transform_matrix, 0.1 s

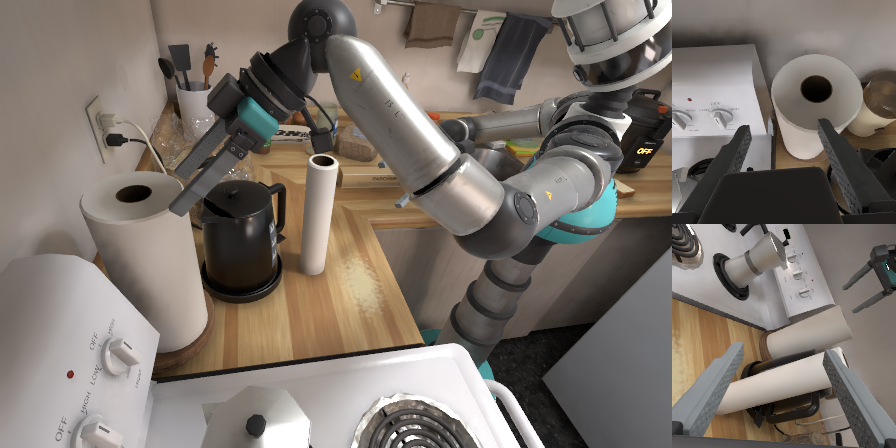R 292 256 1148, 14 97 -21, 56 10 82, 80. L 422 624 1256, 45 50 -74, 75 -66 0, 67. Camera 107 829 1490, 36 -70 -62, -83 -54 12
right matrix: -0.818 0.559 0.139 0.292 0.230 0.096 0.968 0.256 0.528 0.824 -0.207 1.148; gripper: 0.080
left matrix: 0.490 0.749 0.446 0.422 0.558 -0.663 0.500 0.624 0.670 0.004 -0.743 1.256; gripper: 0.067

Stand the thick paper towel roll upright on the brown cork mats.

right matrix: -0.818 0.558 0.140 0.292 0.231 0.096 0.968 0.256 0.527 0.824 -0.207 1.148
left matrix: 0.494 0.748 0.444 0.399 0.560 -0.664 0.496 0.601 0.665 0.004 -0.747 1.266
